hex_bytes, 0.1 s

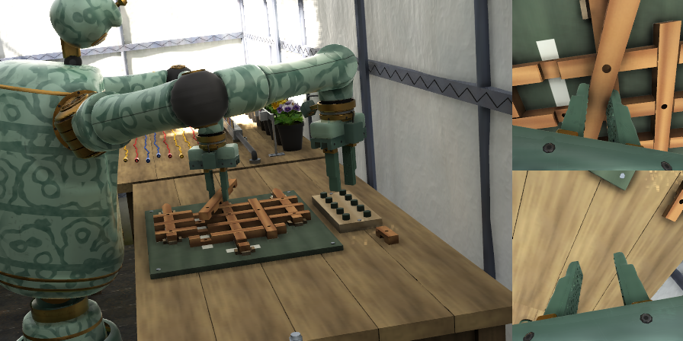R 125 361 1399, 0 100 0, 67 0 74, 37. L -135 463 1775, 1 100 1, 98 -1 -21, 21. Base. Camera 515, -2 23 97, 99 10 0

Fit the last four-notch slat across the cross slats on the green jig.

800800800800800800AA1800800800800800800FFF7E77CB81E
